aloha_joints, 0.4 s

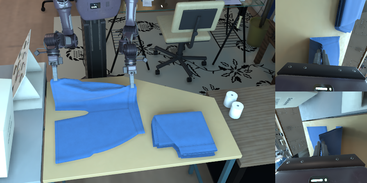R joints 15 -3 19 118 9 -89 -109, 579 -364 209, 64 -11 -76, -75 13 -65, 4. L joints 22 -7 -24 89 28 -74 76, 654 47 114, 58 -10 -81, 80 -14 59, 6. Torso joints 744. Base. Camera 1910 -420 1363, -67 27 -69, 33 94 5
[0.382, -0.129, -0.412, 1.555, 0.495, -1.299, 1.323, 0.05, 0.253, -0.046, 0.324, 2.053, 0.161, -1.561, -1.906, 0.03, 0.744, 0.000, 0.000, 0.000]

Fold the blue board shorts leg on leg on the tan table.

[0.465, -0.159, -0.363, 1.424, 0.379, -1.233, 1.405, 0.06, 0.420, 0.024, 0.295, 1.821, 0.158, -1.540, -1.870, 0.00, 0.744, 0.000, 0.000, 0.000]
